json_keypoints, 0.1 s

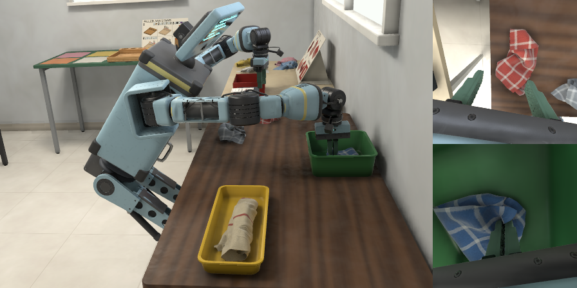R 683 -248 23, 5 0 -100, -100 1 -5, 3. L 436 284 161, 1 0 -100, -19 -98 0, 70. Base. Camera 475 -1737 645, -12 93 -35, 99 11 -6
{"right": {"points": [677.3, -247.7, 143.0, 695.0, -247.6, 23.7, 671.7, -247.4, 22.5]}, "left": {"points": [435.0, 283.5, 281.1, 426.9, 239.4, 161.0, 444.4, 327.9, 161.2]}, "base": [0.0, 0.0, 0.000]}

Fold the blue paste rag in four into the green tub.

{"right": {"points": [675.0, -247.4, 142.1, 692.8, -247.3, 22.9, 669.2, -247.1, 21.7]}, "left": {"points": [435.1, 283.4, 281.0, 427.0, 239.3, 160.9, 444.6, 327.8, 161.1]}, "base": [0.0, -0.1, 0.000]}
